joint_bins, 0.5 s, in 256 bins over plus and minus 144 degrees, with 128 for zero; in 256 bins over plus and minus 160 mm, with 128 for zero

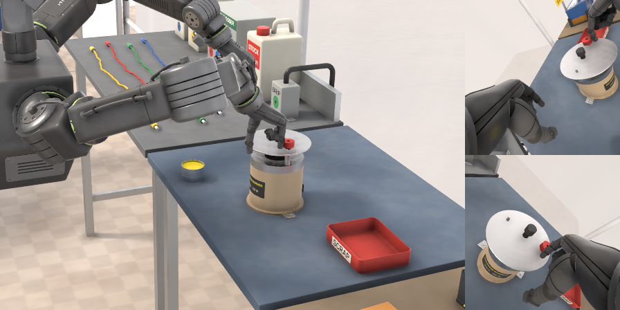R joints 126 45 -122 117 72 -61 76, 527 -156 171, 1 0 -100, 100 1 1, 41, tips 13 0 104, 16 72 106, 5 36 62, -8 34 55, -18 33 50. L joints 127 34 -120 100 98 -47 35, 562 81 219, 0 0 -100, -87 49 0, 25, tips 12 -13 104, 13 -66 105, 5 -36 63, -8 -34 55, -18 -33 50. Torso joints 679. Base. Camera -125 -1529 836, 35 84 -41, 93 -37 2

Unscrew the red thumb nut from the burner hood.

126 124 129 122 129 129 126 138 128 128 128 125 132 128 128 128 128 128 128 128 128 128 128 128 128 128 128 128 128 128 79 128 128 128 128 128 128 128 128 128 128 128 128 128 128 128 128 128 128 128
